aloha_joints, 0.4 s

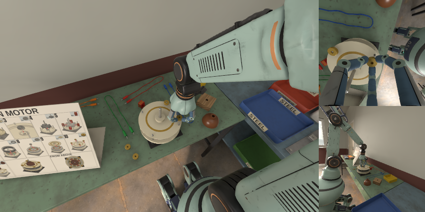R joints 3 -12 135 1 46 -161, 268 -15 138, 0 0 -100, -92 39 0, 19, tips 0 -18 146, 17 9 146, -14 9 146. Torso joints 163. Base. Head -25 55. Camera 46 180 623, 52 -24 -82, -42 -91 0
[0.056, -0.205, 2.358, 0.018, 0.796, -2.804, 0.13, 0.000, -0.018, 0.146, 0.017, 0.009, 0.146, -0.014, 0.009, 0.146, 0.163, 0.000, 0.000, 0.000, -0.437, 0.959]

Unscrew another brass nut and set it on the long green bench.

[0.074, -0.107, 2.093, 0.025, 0.966, -2.113, 0.03, 0.000, -0.004, 0.139, 0.000, -0.002, 0.136, 0.000, -0.002, 0.137, 0.163, 0.000, 0.000, 0.000, -0.439, 0.958]
